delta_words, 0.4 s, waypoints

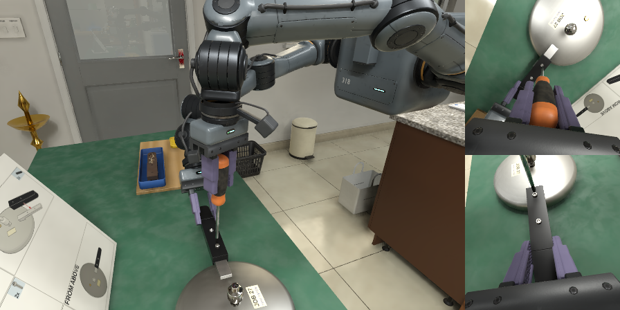R -63 445 539, 21 71 -67, -95 0 -30, 33. L -26 283 447, -5 100 -2, -70 -4 -71, 30. Base. Camera 499, 0 45 89, 100 0 0

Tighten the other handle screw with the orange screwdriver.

R up 1 tipaway 0 close 32 L right 1 away 1 tipaway 3 ccw 50 tipleft 1 close 29 B500500500
